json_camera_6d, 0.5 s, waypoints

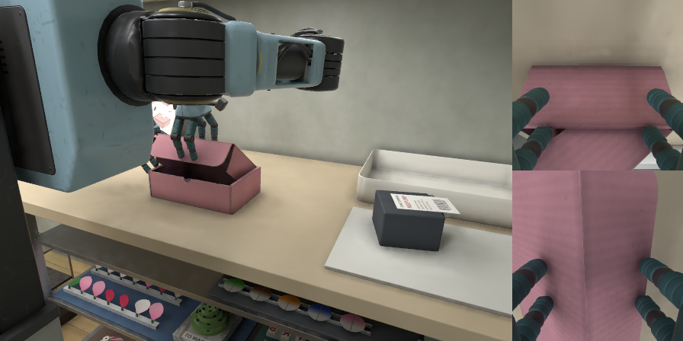R -143 -56 849, 4 91 40, -42 38 -82, 75, tips 18 -49 132, 19 42 132, -19 42 132, -19 -48 132. L -264 -28 981, 53 85 3, 42 -30 86, 79, tips 19 48 131, 19 -47 131, -19 -48 130, -19 48 131. Base. Camera 1223, 1 -95 -33
{"right": {"position": [-0.143, -0.056, 0.849], "rotation": [0.905, 0.142, -0.401, -0.424, 0.381, -0.821], "gripper": 0.075, "thumb": [0.018, -0.049, 0.132], "index": [0.019, 0.042, 0.132], "middle": [-0.019, 0.042, 0.132], "ring": [-0.019, -0.048, 0.132]}, "left": {"position": [-0.264, -0.028, 0.981], "rotation": [-0.732, 0.443, 0.517, 0.424, -0.298, 0.855], "gripper": 0.079, "thumb": [0.019, 0.048, 0.131], "index": [0.019, -0.047, 0.131], "middle": [-0.019, -0.048, 0.130], "ring": [-0.019, 0.048, 0.131]}, "base": [0.000, 0.000, 0.000]}

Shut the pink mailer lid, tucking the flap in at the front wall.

{"right": {"position": [-0.140, -0.054, 0.859], "rotation": [0.905, 0.140, -0.402, -0.422, 0.409, -0.809], "gripper": 0.058, "thumb": [0.018, -0.040, 0.131], "index": [0.019, 0.033, 0.131], "middle": [-0.019, 0.031, 0.131], "ring": [-0.019, -0.035, 0.131]}, "left": {"position": [-0.264, -0.023, 0.982], "rotation": [-0.737, 0.434, 0.518, 0.429, -0.292, 0.855], "gripper": 0.079, "thumb": [0.019, 0.048, 0.131], "index": [0.019, -0.048, 0.131], "middle": [-0.019, -0.048, 0.131], "ring": [-0.019, 0.047, 0.132]}, "base": [0.000, 0.000, 0.000]}
